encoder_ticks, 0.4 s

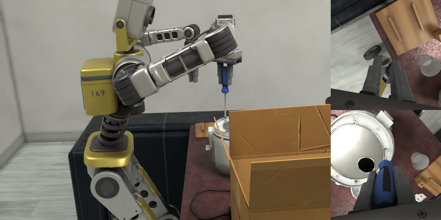R joints 114 8 -94 90 -64 89 33, 377 41 327, -3 0 -100, -75 66 2, 24. L joints 96 96 -87 127 96 -98 74, 291 391 243, -1 0 -100, 69 -73 0, 15. Torso joints 396. Base. Camera 128 -1618 817, 1 94 -33, 100 -4 -7
3347,2135,978,3072,1315,3066,2421,24,3145,3143,1062,3491,3135,928,2895,15,396,0,0,2048

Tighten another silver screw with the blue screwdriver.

3285,2141,1050,3076,1252,3121,1848,0,3144,3143,1062,3491,3135,928,2895,15,396,0,0,2048
